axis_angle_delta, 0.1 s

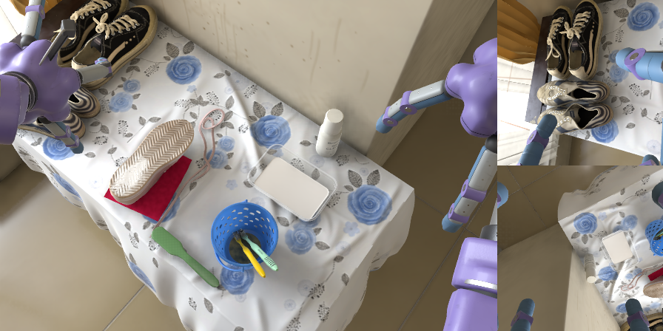R 648 -397 354, 0 0 -100, 6 100 0, 195, tips 0 -110 179, 109 0 179, 0 109 179, -109 0 179. L 691 251 230, 71 20 -68, 32 -94 7, 105, tips 0 66 179, 143 0 160, 0 -58 179, -143 0 160. Camera 263 -214 953, 42 13 -90, 28 -96 -1

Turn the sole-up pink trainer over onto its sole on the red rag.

right position: 0.0 0.0 0.0; rotation: -0.98 0.05 0.19 0.1
left position: -0.9 -0.2 -0.3; rotation: -0.18 -0.98 0.13 9.5; gripper: 9.3; thumb: 0.0 -0.8 0.0; index: 0.3 0.0 -0.3; middle: 0.0 0.5 -0.1; ring: -0.3 0.0 -0.3
